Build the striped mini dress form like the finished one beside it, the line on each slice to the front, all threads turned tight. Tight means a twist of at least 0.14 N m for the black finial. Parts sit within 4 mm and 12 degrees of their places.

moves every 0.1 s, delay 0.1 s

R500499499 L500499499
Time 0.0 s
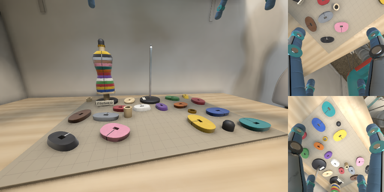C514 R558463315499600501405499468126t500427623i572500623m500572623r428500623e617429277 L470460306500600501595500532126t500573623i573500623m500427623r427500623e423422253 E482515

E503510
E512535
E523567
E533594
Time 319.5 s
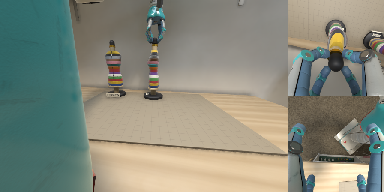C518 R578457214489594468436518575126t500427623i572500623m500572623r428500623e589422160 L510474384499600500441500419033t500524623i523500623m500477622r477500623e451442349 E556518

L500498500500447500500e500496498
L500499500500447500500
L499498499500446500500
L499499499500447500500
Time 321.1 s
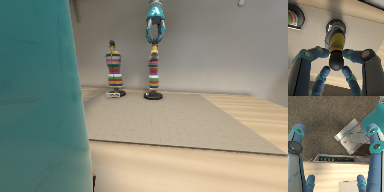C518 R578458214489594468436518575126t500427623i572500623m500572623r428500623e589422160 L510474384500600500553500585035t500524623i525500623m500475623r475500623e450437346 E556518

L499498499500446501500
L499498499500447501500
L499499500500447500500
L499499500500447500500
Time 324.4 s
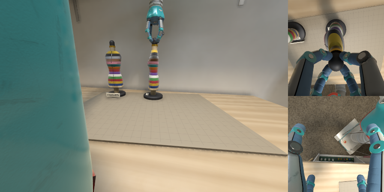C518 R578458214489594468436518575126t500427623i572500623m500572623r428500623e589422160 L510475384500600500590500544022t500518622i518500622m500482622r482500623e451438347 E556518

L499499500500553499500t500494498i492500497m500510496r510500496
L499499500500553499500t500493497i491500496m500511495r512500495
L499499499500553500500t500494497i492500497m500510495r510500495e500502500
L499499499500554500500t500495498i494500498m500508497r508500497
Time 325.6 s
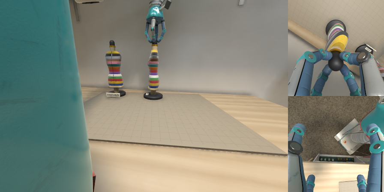C518 R578457214489594468436518575126t500427623i572500623m500572623r428500623e589422160 L510474384500600500462500408022t500518622i518500622m500482623r482500623e451442349 E556518

L500499500500531500500i494500497m500509496r509500496
L500499499500511500500i492500497m500510496r510500496
Lt500495498i494500498m500509497r508500497
Lm500509496r509500496
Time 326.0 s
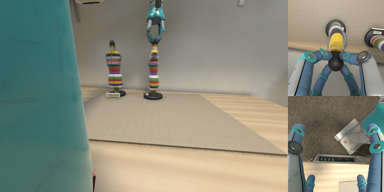C518 R578457214489594468436518575126t500427623i572500623m500572623r428500623e589422160 L510475384500600500430500428022t500518622i518500622m500482623r482500623e451442349 E556518

Lt500496498i495500498m500507497r507500497
Lt500498499i498500499m500502499r503500499
Lt500501500i501500500m500499500r499500500
Lt500502500i502500500m500498500r498500500
Lt500503500i503500500m500497500r497500500
L499499500t500504500i504500500m500496500r497500500
Lt500503500i503500500m500497500
Lt500502500m500497500r497500500
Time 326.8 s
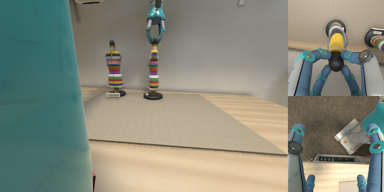C518 R578457214489594468436518575126t500427623i572500623m500572623r428500623e589422160 L510475384500600500430500428029t500521622i521500622m500479623r479500623e451442349 E556518

L499499500500496500500t500502500i502500500
L499498499500478500500i502500501r498500500
L499497499500458500500
L499497499500448500500t500501501
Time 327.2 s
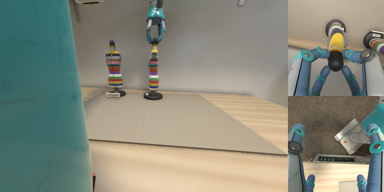C518 R578457214489594468436518575126t500427623i572500623m500572623r428500623e589422160 L510475384500600500441500419035t500524623i524500623m500476623r476500623e451442349 E556518

L500498500500447500500
L500499500500447500500e500496498
L499499499500447500500
L499498499501447500500
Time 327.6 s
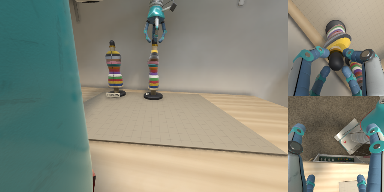C518 R578457214489594468436518575126t500427623i572500623m500572623r428500623e589422160 L510474384500600499517499401036t500525623i525500623m500476623r476500623e451441348 E556518

L499498500500447500500
L499499500500447500500
L499499499500447500500e500495498
L499498499500446500500
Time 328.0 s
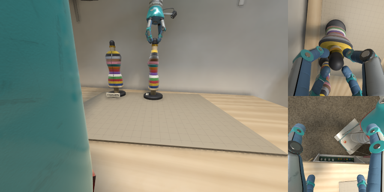C518 R578457214489594468436518575126t500427623i572500623m500572623r428500623e589422160 L510474384500600500582500443036t500525623i525500623m500476623r476500623e451440348 E556518

L499498499500446501500
L500499500500447501500
L500499500500447500500
L499499499500447500500e499495497
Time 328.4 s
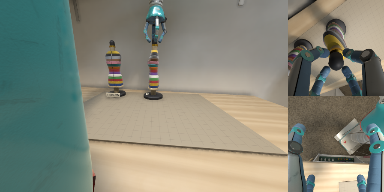C518 R578457214489594468436518575126t500427623i572500623m500572623r428500623e589422160 L510474384500600500598500521036t500525623i525500623m500476623r476500623e451438347 E556518

L499498499500447500500
L499498499501447500500
L499499500500447501500
L499499500500447501500
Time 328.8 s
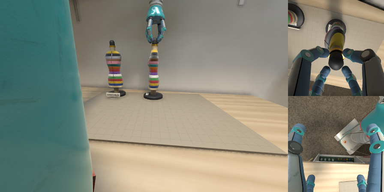C518 R578457214489594468436518575126t500427623i572500623m500572623r428500623e589422160 L510474384500600500553500585036t500525623i525500623m500476623r476500623e450437346 E556518

L500498499500446500500e501494497
L500498499500447500500
L499499499500447500500
L499499500500446500500
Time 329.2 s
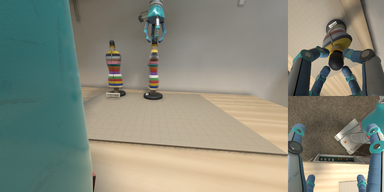C518 R578457214489594468436518575126t500427623i572500623m500572623r428500623e589422160 L510474384500600500476500597036t500525623i525500623m500476623r476500623e451435345 E556518

L499499500500446500500
L499498500500447500500
L499498499500451501500e502494496
L499499499500469501500
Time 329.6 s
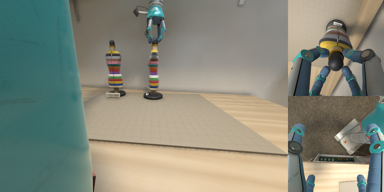C518 R578457214489594468436518575126t500427623i572500623m500572623r428500623e589422160 L510474384500600500409500541036t500525623i525500623m500476623r476500623e451433344 E556518

L500499499500489500500
hold
hold
L499498500t500495500i495500500m500504500r504500500
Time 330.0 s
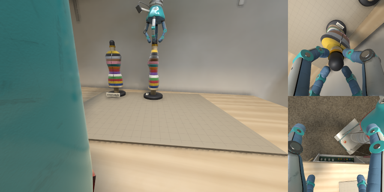C518 R578457214489594468436518575126t500427623i572500623m500572623r428500623e589422160 L510474384500600500403500523036t500525623i525500623m500476623r476500623e452433344 E556518

Lt500494500m500505500r505500500
Lt500494500i495500500r505500500
Lt500498499i498500499m500501499r502500499
Lt500495497i492500497m500507497r507500497
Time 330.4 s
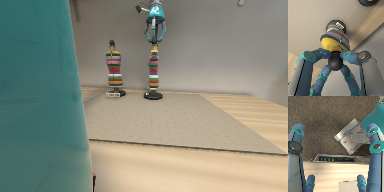C518 R578457214489594468436518575126t500427623i572500623m500572623r428500623e589422160 L510474384500600500403500524026t500519623i520500623m500480623r480500623e452433344 E556518

Lt500491496i488500495m500512495r512500495
L499499499500504500500t500490496i486500494m500513495r513500494
L499499499500522500500r512500495
L500499499500542500500t500492497
L500499499500551499500
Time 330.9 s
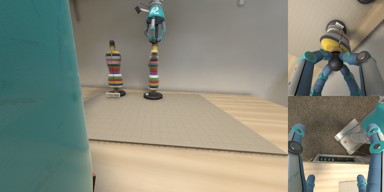C518 R578457214489594468436518575126t500427623i572500623m500572623r428500623e589422160 L510474384500600500407500537022t500517622i518500622m500482622r482500622e451433344 E556518

L499500499500553499500i488500495
L499500499500554500500e499502502
L500500499500553500500
L500500499500553500500
